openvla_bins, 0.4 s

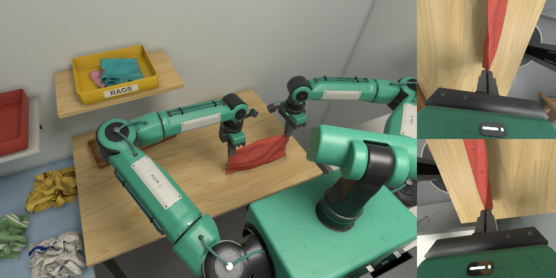R 313 -23 1087, 2 71 71, -39 -65 66, 2. L 85 47 1021, 2 71 71, 39 65 -66, 3. Base. Camera 921, 1 -67 -74

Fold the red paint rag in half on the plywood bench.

121 126 150 117 132 124 0 121 126 150 117 131 125 9 128 128 128
